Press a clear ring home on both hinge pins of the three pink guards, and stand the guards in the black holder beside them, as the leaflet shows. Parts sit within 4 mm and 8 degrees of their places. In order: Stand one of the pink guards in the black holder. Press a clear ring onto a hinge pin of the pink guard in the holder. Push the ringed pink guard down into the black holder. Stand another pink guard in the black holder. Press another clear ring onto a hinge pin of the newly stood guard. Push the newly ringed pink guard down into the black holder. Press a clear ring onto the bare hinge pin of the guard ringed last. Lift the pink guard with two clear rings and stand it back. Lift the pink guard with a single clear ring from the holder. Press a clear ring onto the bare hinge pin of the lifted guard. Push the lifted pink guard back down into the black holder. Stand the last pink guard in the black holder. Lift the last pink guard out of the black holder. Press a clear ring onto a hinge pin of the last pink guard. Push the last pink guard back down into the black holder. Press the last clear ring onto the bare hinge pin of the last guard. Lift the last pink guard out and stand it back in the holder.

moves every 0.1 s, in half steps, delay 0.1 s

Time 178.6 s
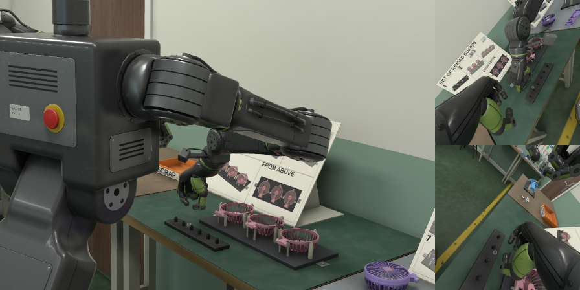C512 R489619622500600499440500580011t517528607i517566608m507543574r490540566l478539560e546553542 L463583632500600500401500485011t517471607i517435608m507456574r490459566l479461560e366511629

hold
R498492496500484500500
R496486497500466500500
R495482498502450499500
R494482497501442502500
R494486497501442502500
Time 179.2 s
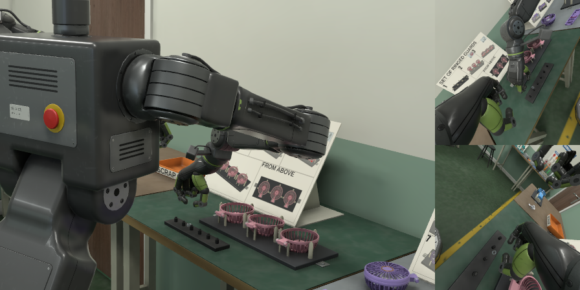C512 R488617622501600500424501565011t517528607i517566608m507543574r490540566l478539560e545552544 L463583632500600500401500485011t517471607i517435608m507456574r490459566l479461560e366511629

R495494496501446502500
R496510497500456500500
R498522496500466500500
R500516496502482499500
R501504497
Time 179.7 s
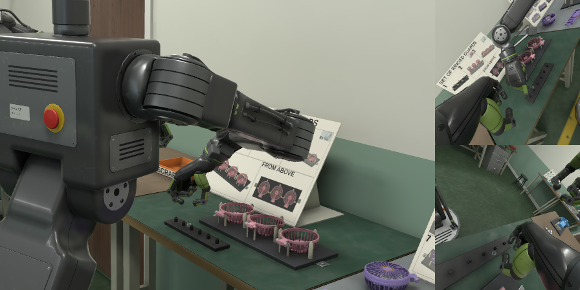C512 R487617622500600500404500528011t517528607i517566608m507543574r490540566l478539560e539555550 L462583632500600500401500485011t517471607i517435608m507456574r490459566l479461560e366511629

hold
R501498497500500500500
hold
hold
R501518497e494502506
R500536496
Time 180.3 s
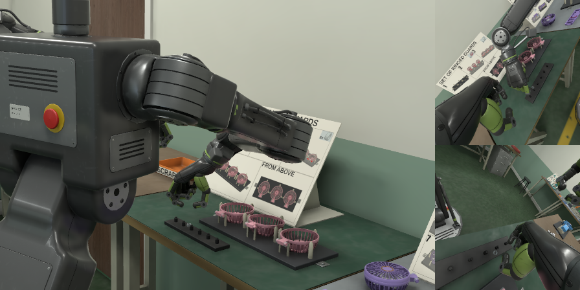C512 R487618622500600500403500523011t517528607i517566608m507543574r490540566l478539560e538556550 L463583632500600500401500485011t517471607i517435608m507456574r490459566l479461560e366511629

R499542494
R499542494500500500500
R500536496
R500526496
R501512497
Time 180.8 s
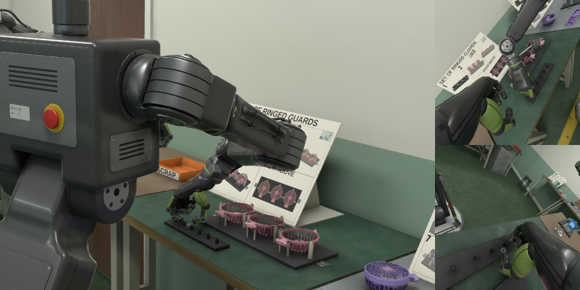C512 R487628621500600500403500523011t517528607i517566608m507543574r490540566l478539560e535561550 L463583632500600500401500485011t517471607i517435608m507456574r490459566l479461560e366511629

R503504496
Ri500500501
hold
R503504496
R503508496499500498500
R503514496t500501500
R501498497500500500500i500500501
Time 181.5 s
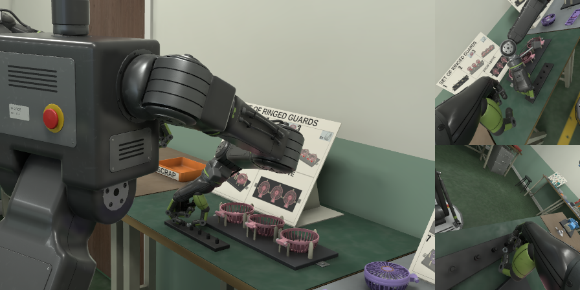C512 R486630621500600500403500523011t518528606i518565607m507543574r490540566l478539560e534561550 L462583632500600500401500485011t517471607i517435608m507456574r490459566l479461560e366511629

R503496496t500501500
hold
hold
hold
hold
